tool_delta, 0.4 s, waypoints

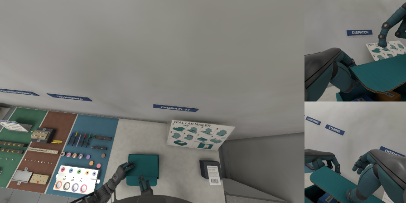R -62 793 -191, -31 73 61, -15 -67 73, 51, tips 15 15 124, 24 80 125, 6 81 125, -10 40 66. L -137 848 -115, 67 62 41, -18 67 -72, 2, tips 11 -37 123, 25 -54 124, 6 -55 124, -10 -43 56. Base. Head 0 66. Camera 966, 0 91 41, 100 0 0

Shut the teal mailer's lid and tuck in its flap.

R491496531500501499501t499499500i500500500m500500499r500500500 L501503501503500503498t499469484i497508497m500512495r500500500 B500501500
